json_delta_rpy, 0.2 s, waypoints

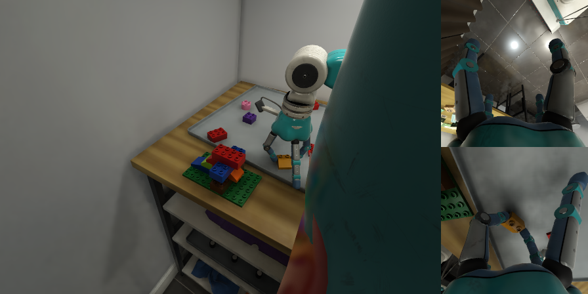R 193 -476 24, 1 0 -100, -84 -55 -1, 30, tips 0 -21 123, 93 0 111, 0 22 123, -96 0 108. L 99 518 185, 0 0 -100, 0 -100 0, 126, tips 0 73 123, 73 0 123, 0 -73 123, -73 0 123. Base. Head -58 40. Camera 120 -72 375, 41 -65 -64, -85 -53 0

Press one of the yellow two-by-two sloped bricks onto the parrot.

{"right": {"position": {"x": 0.0, "y": -0.1, "z": 0.0}, "grip": 0.11, "thumb": {"thumb_x": 0.0, "thumb_y": 1.0, "thumb_z": 0.0}, "index": {"index_x": 3.3, "index_y": 0.0, "index_z": -3.2}, "middle": {"middle_x": 0.0, "middle_y": -1.0, "middle_z": 0.0}, "ring": {"ring_x": 0.1, "ring_y": 0.0, "ring_z": 0.1}}, "left": {"position": {"x": -0.1, "y": 0.0, "z": 0.0}}}
